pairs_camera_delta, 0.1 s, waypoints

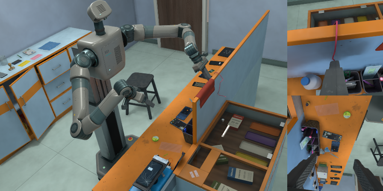R 12 42 1550, 46 31 83, -79 -27 54, 90. L 453 -92 1765, 56 80 20, -54 54 -64, 0. Camera 2140, -12 -80 -58

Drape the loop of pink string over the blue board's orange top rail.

R: position x=+0 y=+0 z=+0 rotation rx=-0.2 ry=+0.3 rz=+0.1 | L: position x=+15 y=+22 z=+33 rotation rx=-0.1 ry=+0.0 rz=+0.0 grip=+1
